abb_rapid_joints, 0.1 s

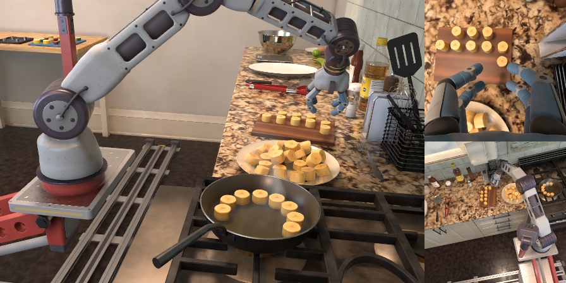R joints -15 44 68 32 63 7, 954 298 1034, 1 49 -87, 100 -9 -3, 41, tips 18 -28 147, 18 28 146, -18 28 146, -18 -28 146. Torso joints 397. Base. Camera 742 -868 1398, -10 91 -40, 99 12 3
MoveAbsJ [-14.8,43.7,68.2,31.9,63.0,6.6], vmax, fine, tool0;
g_MoveTo 40.8;
Set_thumb [18.4,-28.4,146.6];
Set_index [18.4,28.4,146.5];
Set_middle [-18.4,28.2,146.4];
Set_ring [-18.4,-28.1,146.2];
Set_torso [397.2];
Set_base [0.0,0.0,0.0];

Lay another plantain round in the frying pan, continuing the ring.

MoveAbsJ [-17.5,48.5,62.3,31.6,61.3,9.2], vmax, fine, tool0;
g_MoveTo 40.9;
Set_thumb [18.4,-28.0,146.6];
Set_index [18.4,27.8,146.4];
Set_middle [-18.4,27.9,146.4];
Set_ring [-18.4,-28.2,146.2];
